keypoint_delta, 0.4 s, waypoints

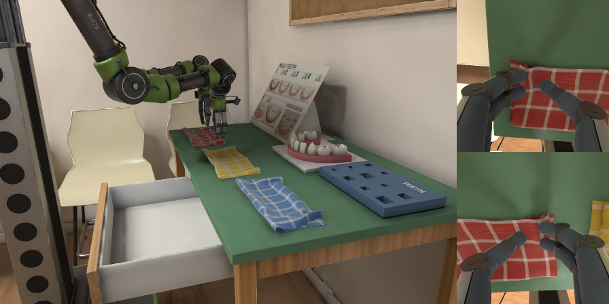R -47 328 1290, 0 100 0, 30 0 -95, 15, tips 0 -17 145, 12 16 147, -12 15 147. L -106 327 1493, 1 100 0, 30 0 -95, 16, tips 0 17 145, 12 -16 147, -12 -16 147. Base. Camera 1147, -1 30 95, 100 4 0

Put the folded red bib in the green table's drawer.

R503500490499499504502499496t500499501i500502500m500502500 L497500510502500495499500504t500501500i500499500m500499500 B500500500
